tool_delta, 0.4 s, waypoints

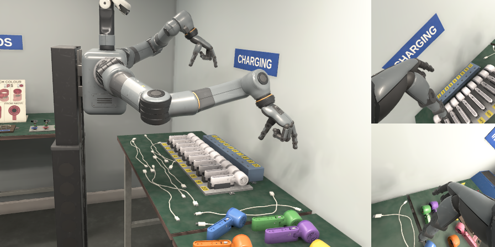R 332 345 1122, -2 99 15, 83 10 -54, 71, tips 17 -13 122, 29 105 124, 6 44 75, -13 40 67. L 90 137 1632, 0 100 0, -99 0 -17, 71, tips 17 13 122, 29 -105 124, 6 -44 75, -13 -40 67. Base. Camera 627, 1 25 97, 100 -5 0

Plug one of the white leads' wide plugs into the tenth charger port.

R539483655488489522501t500500500i500500500m500500500r500500500 L500501500500500500501t500500500i500500500m500500500r500501500 B500500500
